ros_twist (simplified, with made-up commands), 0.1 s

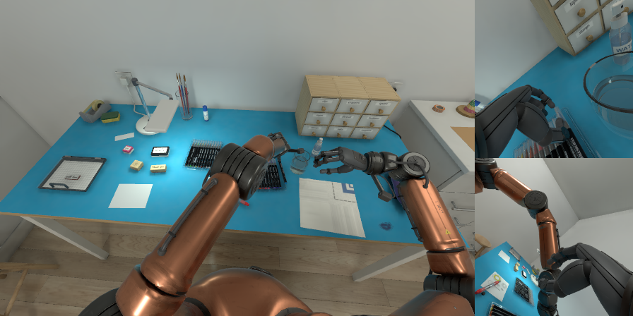R 442 -209 989, 10 75 -65, 9 64 76, 27, tips 12 19 104, 20 59 106, 6 60 105, -8 34 55. L 656 -127 788, 3 -20 -98, -99 -13 -1, 14, tips 14 -21 91, 14 -57 92, 5 -37 56, -9 -36 50. Camera 58 6 1458, 65 5 -76, 8 -100 0

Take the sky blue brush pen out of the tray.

right_twist: {linear: {x: 0.000, y: 0.000, z: 0.000}, angular: {x: 0.00, y: 0.00, z: 0.00}}
right_gripper: {position: 0.027}
right_thumb: {thumb_x: 0.000, thumb_y: 0.000, thumb_z: 0.000}
right_index: {index_x: 0.000, index_y: 0.000, index_z: 0.000}
right_middle: {middle_x: 0.000, middle_y: 0.000, middle_z: 0.000}
right_ring: {ring_x: 0.000, ring_y: 0.000, ring_z: 0.000}
left_twist: {linear: {x: -0.005, y: 0.004, z: 0.012}, angular: {x: 0.00, y: 0.00, z: 0.00}}
left_gripper: {position: 0.000}
left_thumb: {thumb_x: 0.000, thumb_y: 0.000, thumb_z: 0.000}
left_index: {index_x: 0.000, index_y: 0.000, index_z: 0.000}
left_middle: {middle_x: 0.000, middle_y: 0.000, middle_z: 0.000}
left_ring: {ring_x: 0.000, ring_y: 0.000, ring_z: 0.000}
